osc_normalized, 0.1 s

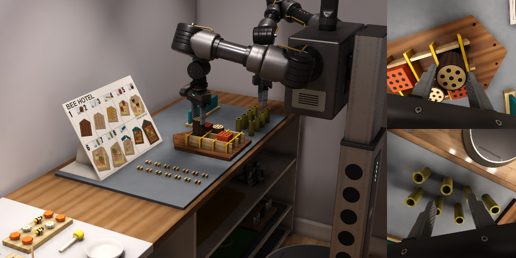R 367 -227 884, 0 0 -100, -61 79 0, 52. L 510 92 879, 0 0 -100, 87 -50 0, 48. Base. Camera -487 1998 1681, 44 -82 -36, -88 -47 0

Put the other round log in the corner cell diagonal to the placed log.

[0.000, 0.000, 0.000, 0.000, 0.000, 0.000, 0.05, 0.000, 0.001, -0.046, 0.000, 0.000, 0.000, 0.29, 0.000, 0.000, 0.000]
